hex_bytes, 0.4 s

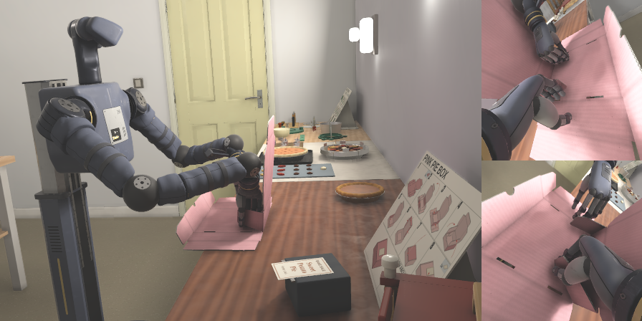R -25 482 1334, -12 99 -8, 10 9 99, 0, tips 19 34 123, 21 49 125, 5 42 123, -12 45 120, -28 49 109. L -26 469 1523, 1 99 -14, -30 13 94, 40, tips 15 -20 124, 22 -74 125, 4 -74 125, -12 -75 122, -27 -77 109. Base. Camera 1298, -1 21 98, 100 7 0

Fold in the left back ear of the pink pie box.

800800800800800800FFF8008008008008008008008008008008008008008008008854A988787566763895A800800800800800800800800800800800800800800800800800800
